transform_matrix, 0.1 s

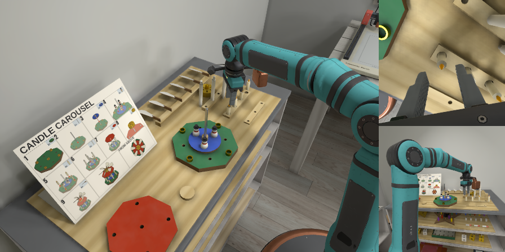R 611 -362 100, 0 0 -100, 64 -77 0, 38. Base. Camera 323 521 834, 34 -63 -70, -88 -48 0
matrix: 0.767 0.641 -0.002 0.611 0.641 -0.767 -0.002 -0.362 -0.003 0.000 -1.000 0.100; gripper: 0.038
base: 0.000 0.000 0.000

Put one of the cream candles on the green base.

matrix: 0.768 0.641 -0.002 0.611 0.641 -0.768 -0.002 -0.362 -0.003 0.001 -1.000 0.084
